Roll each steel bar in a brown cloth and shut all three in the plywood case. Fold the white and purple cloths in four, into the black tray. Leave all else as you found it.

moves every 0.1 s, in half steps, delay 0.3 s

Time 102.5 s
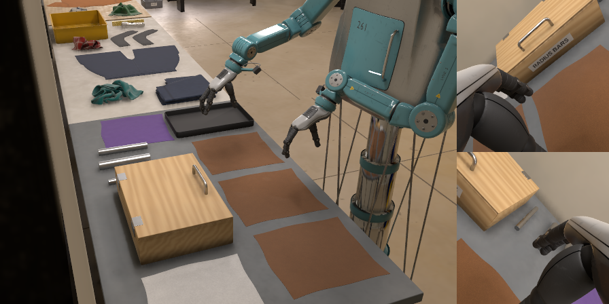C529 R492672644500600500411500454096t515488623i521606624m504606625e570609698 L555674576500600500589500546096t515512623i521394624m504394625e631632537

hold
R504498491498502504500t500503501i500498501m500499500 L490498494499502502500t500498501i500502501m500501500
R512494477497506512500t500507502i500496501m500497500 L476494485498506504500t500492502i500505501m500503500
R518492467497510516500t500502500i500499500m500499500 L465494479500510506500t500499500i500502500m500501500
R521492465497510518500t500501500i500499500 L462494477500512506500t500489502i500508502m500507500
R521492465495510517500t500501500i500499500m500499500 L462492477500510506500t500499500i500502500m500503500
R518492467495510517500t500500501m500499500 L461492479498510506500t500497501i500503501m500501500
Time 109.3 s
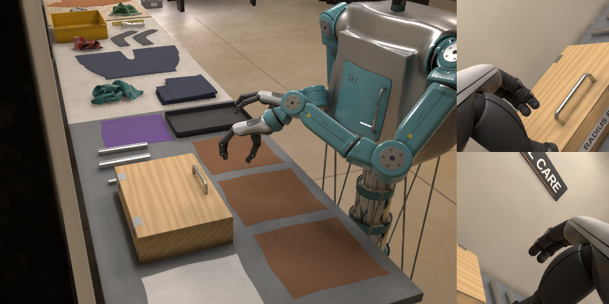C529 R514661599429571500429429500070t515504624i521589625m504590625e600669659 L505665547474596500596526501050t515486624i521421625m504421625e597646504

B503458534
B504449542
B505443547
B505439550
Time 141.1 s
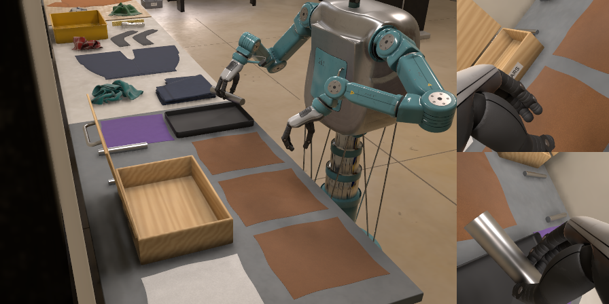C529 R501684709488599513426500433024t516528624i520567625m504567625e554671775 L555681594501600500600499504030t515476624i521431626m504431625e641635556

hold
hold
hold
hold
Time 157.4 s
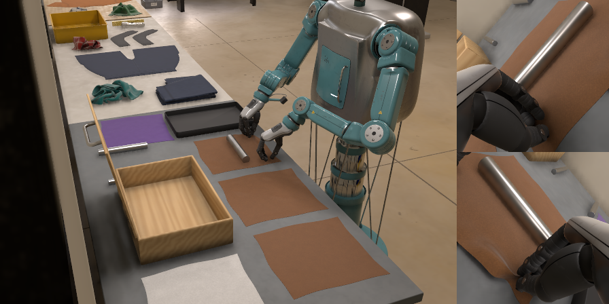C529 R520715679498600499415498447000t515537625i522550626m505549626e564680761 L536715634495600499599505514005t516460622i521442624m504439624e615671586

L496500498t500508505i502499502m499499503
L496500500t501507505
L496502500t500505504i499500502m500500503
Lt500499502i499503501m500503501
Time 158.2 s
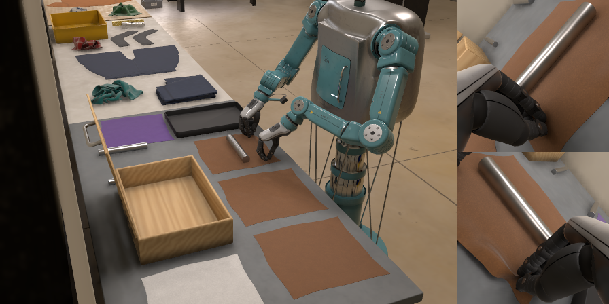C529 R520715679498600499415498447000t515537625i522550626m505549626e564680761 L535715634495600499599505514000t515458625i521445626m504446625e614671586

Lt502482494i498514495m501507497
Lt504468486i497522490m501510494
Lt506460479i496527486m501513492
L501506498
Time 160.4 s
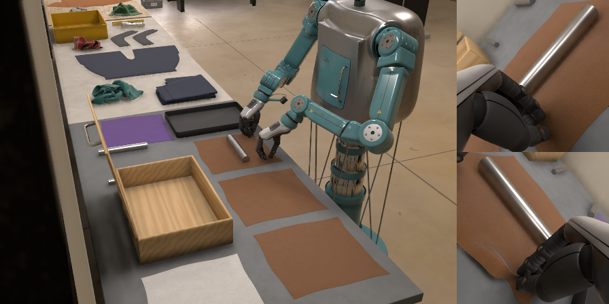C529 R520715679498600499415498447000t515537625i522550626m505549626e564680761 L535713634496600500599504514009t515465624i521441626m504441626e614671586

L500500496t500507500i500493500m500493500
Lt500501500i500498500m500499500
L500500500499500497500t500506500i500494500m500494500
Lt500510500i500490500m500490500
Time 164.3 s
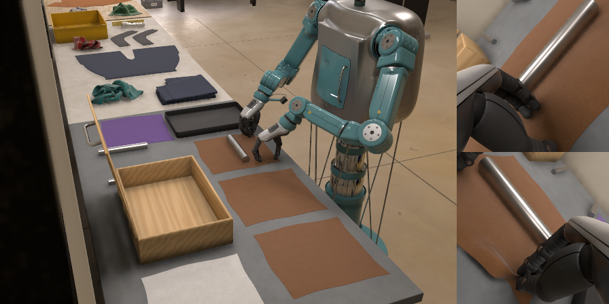C529 R520715679498600499415498447000t515537625i522550626m505549626e564680761 L534715633498600500599502514043t515483625i521425625m504425625e613671586

Lt501495500i500503500m500502500
L498506499t500501501i500499501m500500501
hold
Lt500499500i500501500m500501500
L499506497t500499500i500501500
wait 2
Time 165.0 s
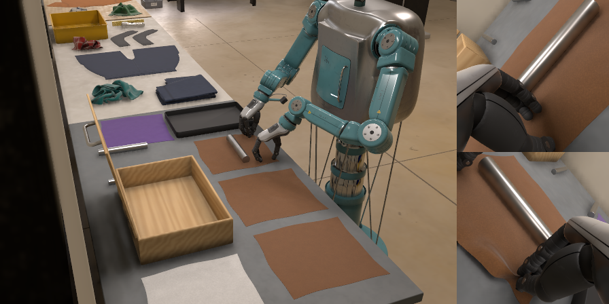C529 R520715679498600499415498447000t515537625i522550626m505549626e564680761 L534715633498600500599502514035t515478624i521428626m504428626e613671586

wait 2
Lt500498500i500502500
Lt501493499i500505499m500502500
L499506497t500498500i500502500m500501500
Lt501494499i500504499m500502499
L498506499t500501500i500499500m500501500
Lt500496499i500503499m500502499
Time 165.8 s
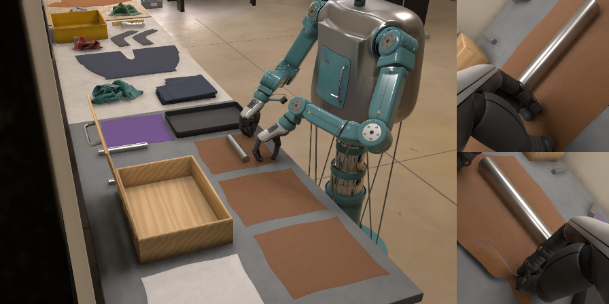C529 R520715679498600499415498447000t515537625i522550626m505549626e564680761 L534715633498600500599502514029t515475624i521432625m504430625e613671586

Lt501492498i500505499m500503499
Lt501487497i499508498m500504499
L498504499t500504501i500497501m500499501
Lt500499501i500500501m500501501
Lt501493499i500505499m500503500
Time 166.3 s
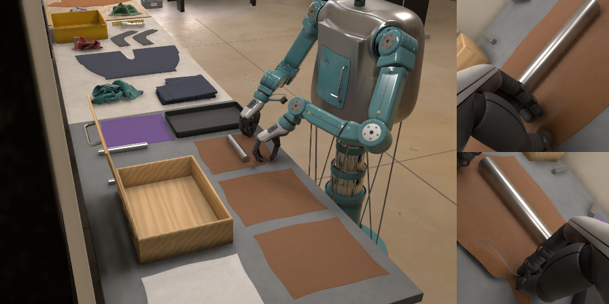C529 R520715679498600499415498447000t515537625i522550626m505549626e564680761 L534715633498600499599502514020t516469623i521437624m504433624e613671586

Lt501489497i500509498m500505499
Lt500493498i500505498
Lt500501500i500500501m500501500
L498502499t499504502i500498501
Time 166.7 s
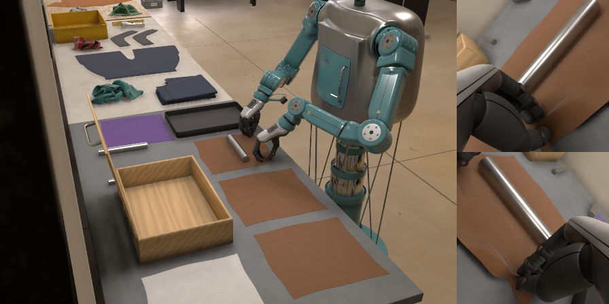C529 R520715679498600499415498447000t515537625i522550626m505549626e564680761 L533715633498600499599502514011t516463622i521440624m504436624e613671586

Lt499506502i500496501m500499501
Lt499508503i500493502m500498502
Lt499509503i500493502m500497502
Lt500509502i500494501
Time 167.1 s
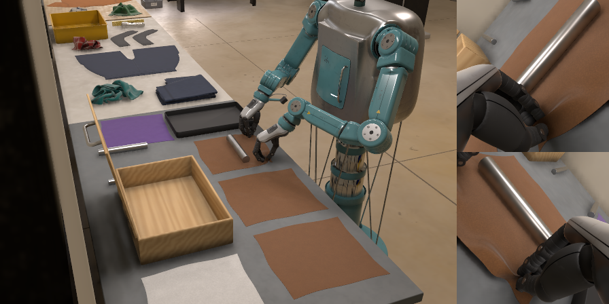C529 R520715679498600499415498447000t515537625i522550626m505549626e564680761 L533715633498600499599503514007t516462622i521442624m504438624e613671586

L501504498t500508502i500496501m500497501
Lt500508501i500499500
Lt500507501m499498500
Lt500507501
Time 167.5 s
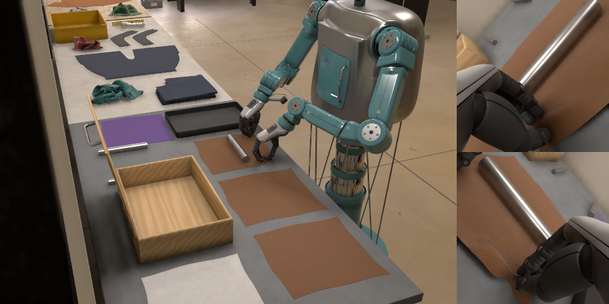C529 R520715679498600499415498447000t515537625i522550626m505549626e564680761 L533715633497600499599503514017t515468624i521435625m504436625e612671586

hold
Lm500501500
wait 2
Lt500501500
L500506500t501495499i500503499m501502499
Lt501489497i500507498m501504498
Lt502483495i500510497m500505498
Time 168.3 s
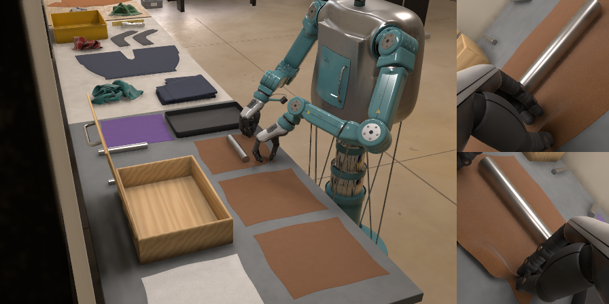C529 R520715679498600499415498447000t515537625i522550626m505549626e564680761 L533715633498600499599502514022t515472624i521435625m504435625e612671586

Li500508498m500504499
Lt501493498
hold
Li500503499m500502500
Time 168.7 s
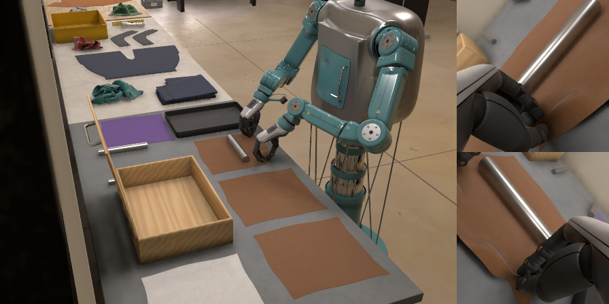C529 R520715679498600499415498447000t515537625i522550626m505549626e564680761 L533715633498600499599502514002t516458621i521444623m504440623e612671586

L498500499t500498500i500502500
Lt499499500
Lt499501501i500501500
Lt499502501m500500501
Li500500501
L498502499
Lt500502501i500499501
hold
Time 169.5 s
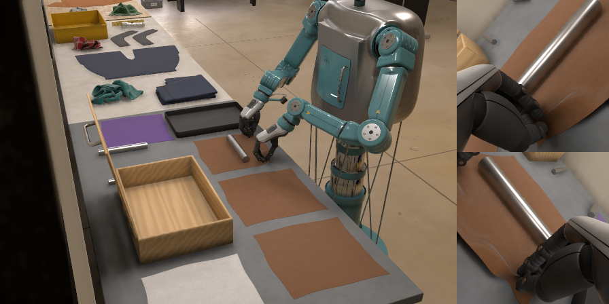C529 R520715679498600499415498447000t515537625i522550626m505549626e564680761 L533715633498600499599502514002t516460622i521444624m504442624e612671586

Lt500499500i500499500
L498502499t500497500i500501500m500501500
hold
Lt500499500
hold
Lt500501500i500499500
Lt500502501m500500501
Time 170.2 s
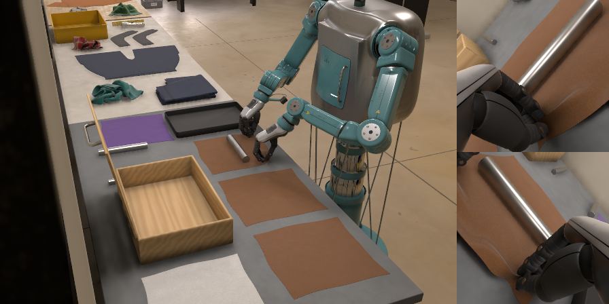C529 R520715679498600499415498447000t515537625i522550626m505549626e564680761 L532715632498600499599502514001t516460623i521445624m504443624e612671586

hold
Lt500503501i500499501
hold
hold
L500504500t499500500i500501500
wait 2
L498504499
Lt501496499i500502499m500501500
Lt501491497i500505498m500503499
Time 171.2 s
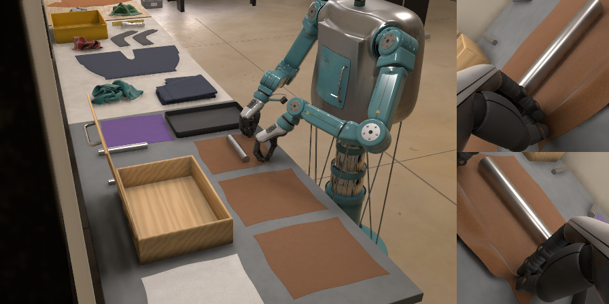C529 R520715679498600499415498447000t515537625i522550626m505549626e564680761 L532715632497600499599503514002t515461623i521445625m504444625e612671586

Lt501490497i499506498
hold
hold
Lm500501499
Lt502482492i500512495m500505498
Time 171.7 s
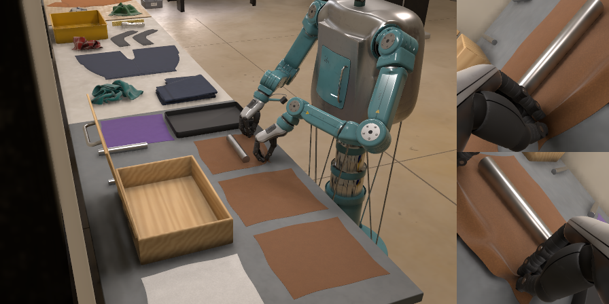C529 R520715679498600499415498447000t515537625i522550626m505549626e564680761 L532715632498600499599502514000t515459623i521446624m504446624e612671586

L498504499t504471485i499519490m500508496
Lt504470484i499520490m500508496
Lt504470484
Li498520490
Lt505470484i499521490m501507497
L500502500500500500500
Lt505470484
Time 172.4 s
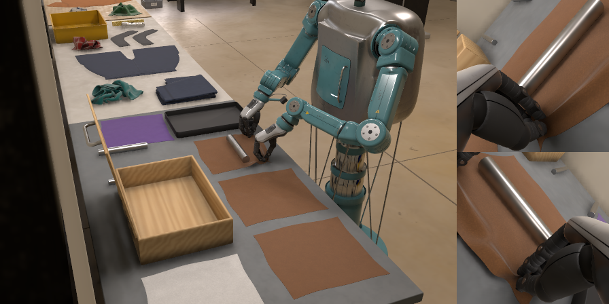C529 R520715679498600499415498447000t515537625i522550626m505549626e564680761 L532715632497600499599503514000t514458623i520446624m503449623e612671586

Li499522489
R500500500 L500500500t505469483m501507496
R498492499 L498494499
R496482498 L498486499i499522489
R493476497 L496482498e490490494
R492476499 L494482500
R490478498 L494484500
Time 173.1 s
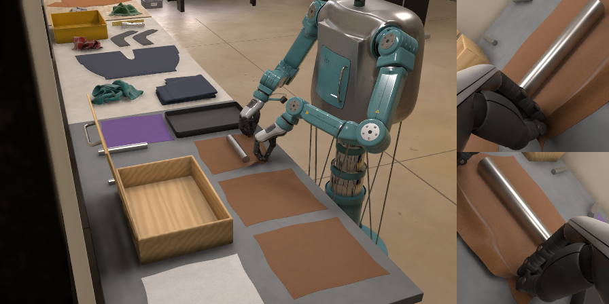C529 R520714679499600499415498447000t515537625i522550626m505549626e563680761 L531714632498600499599502514000t514458623i520446625m504450623e611671586

R490480498 L494484500
R491482496 L493486497
R489484495 L491486496
R486484496 L491488496
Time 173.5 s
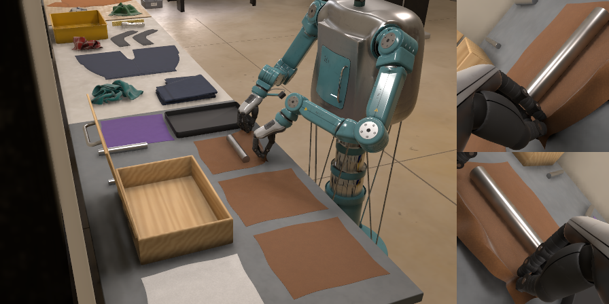C529 R518708678498600499415498447000t515537625i522550626m505549626e560679760 L530710632498600499599503514000t515458623i521446625m504450623e609669585

R484484496 L488488497
R483484495 L486488496
R482486492 L485488494
R480488491 L485490494
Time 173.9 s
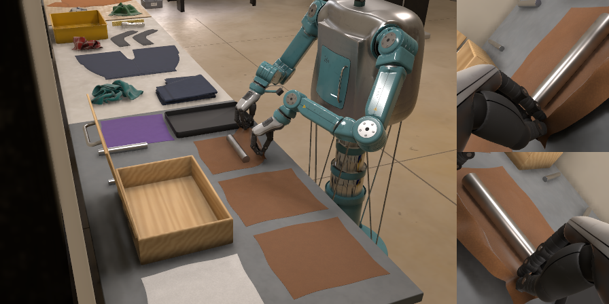C529 R516705678498600499415498447000t515537625i522550626m505549626e559679758 L528708631497600500599503514000t515458623i521446625m504450623e608668585

R479488493 L483492493
R478492495 L483494495
R477496493 L481496494
R475498492 L482498492
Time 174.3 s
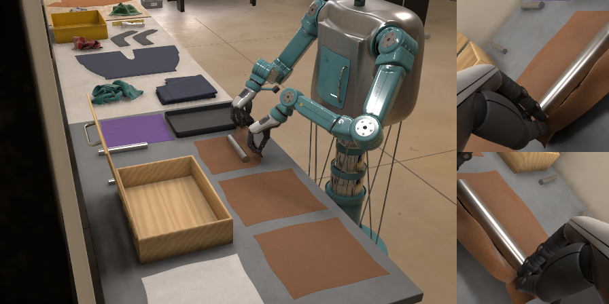C529 R511702676499600499415498447000t515537625i522550626m505549626e555677755 L525705630498600499599503514000t515458623i521446625m504450623e605667585

R477500493 L482500492
R475502492 L481502494
R475502492 L481502494
R475504492 L482502492
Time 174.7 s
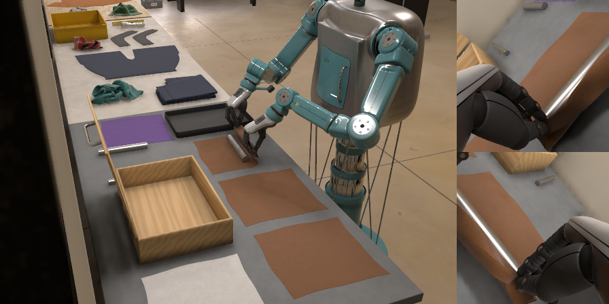C529 R507701675499600499415498447000t515537625i522550626m505549626e553676753 L521704629498600499599502514000t515458623i521446625m504450623e603666586

R473504491 L482500492
R473504491 L480502491
R477506493 L481504494
R477506493 L483504495
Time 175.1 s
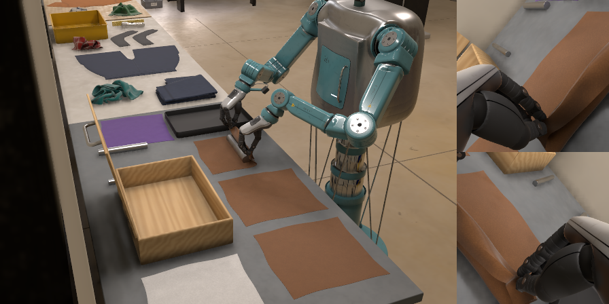C529 R500702673499600499415498447000t515537625i522550626m505549626e550675750 L517705627498600500599502514000t515458623i521446625m504450623e601665587

R477508493 L483502495
R477510493 L482504492
R477510493 L483506493
R479512493 L483506493
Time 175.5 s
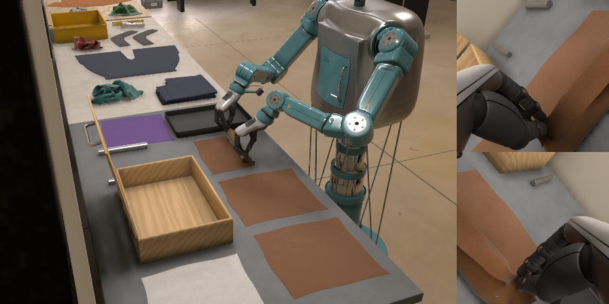C529 R496703671499600499415498447000t515537625i522550626m505549626e549674748 L513706626498600499599502514000t515458623i521446625m504450623e599665587

R479514493 L483508493
R481516494 L485508494
R483514495 L486508496
R490508498
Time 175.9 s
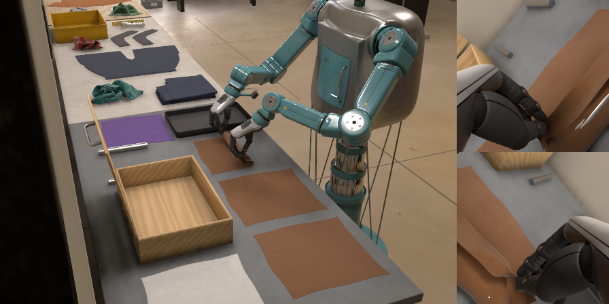C529 R492706669499600499415498447000t515537625i522550626m505549626e547673746 L510707624498600499599502514000t515458623i521446625m504450623e597664588

hold
hold
R500502500
hold
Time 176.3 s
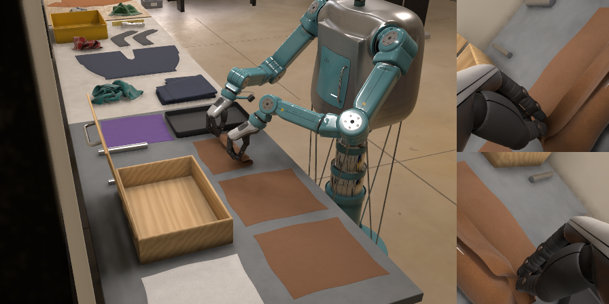C529 R489708669499600499415498447000t515537625i522550626m505549626e546672744 L507708624497600500599503514000t515458623i521446625m504450623e596664590

hold
L499500497
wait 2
R494502498 L491504496
R488506497 L485508494
